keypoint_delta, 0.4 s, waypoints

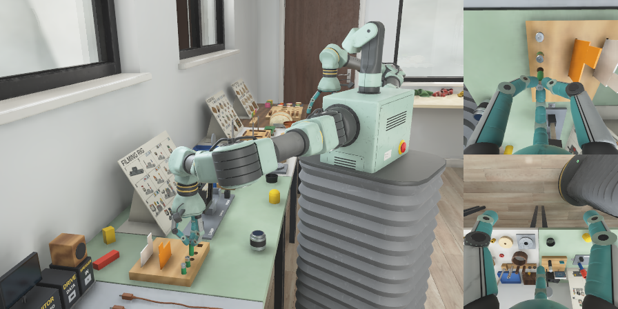R 412 352 1718, 0 100 0, -68 0 -73, 142, tips 0 -82 147, 71 41 147, -71 41 147. L -133 582 1030, 0 100 0, -96 0 -29, 9, tips 0 10 146, 11 -7 147, -12 -7 146. Base. Camera 670, -1 30 95, 100 2 0

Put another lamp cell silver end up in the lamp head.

R500500500i500500500 L505396548506500507491501496t500491495i488507492m511506494 B500500500
